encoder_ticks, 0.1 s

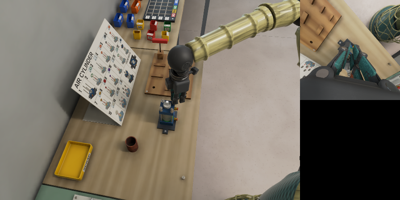R joints 141 48 54 115 -58 -83 9, 619 -217 143, 0 0 -100, -72 70 0, 11. Torso joints 452. Base. Camera 403 276 921, 33 -46 -83, -86 -51 -7
3657,2597,2666,3361,1383,1106,2149,11,452,0,0,2048

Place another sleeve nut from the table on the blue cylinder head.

3671,2588,2646,3363,1391,1121,2270,0,453,0,0,2048
